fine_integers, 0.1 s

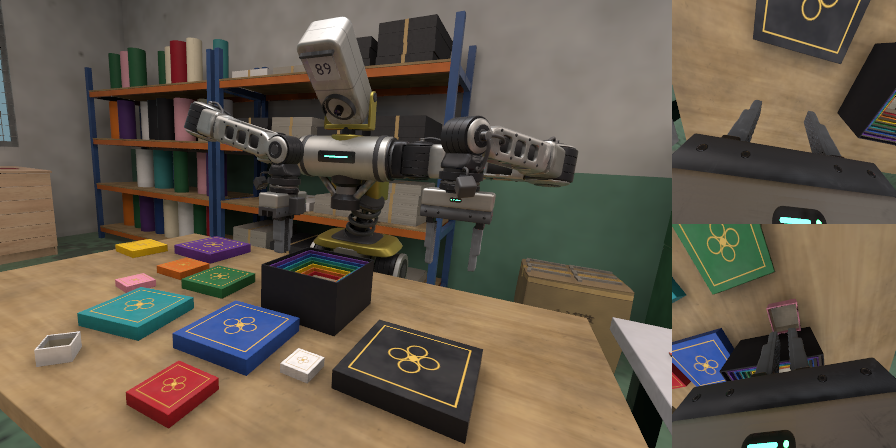R 373 17 903, 0 -1 -100, -100 -1 0, 13. L 361 371 938, 0 0 -100, 1 -100 0, 61. Base. Camera 951 453 1097, -87 -46 -19, -47 88 5
37258,1717,90320,22296,-22017,102,1331,36119,37141,93768,31381,121,-65,6062,0,0,0

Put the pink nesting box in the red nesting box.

37158,1506,87920,22049,-22350,4,1331,36107,37154,93770,31383,122,-67,6062,-20,0,0
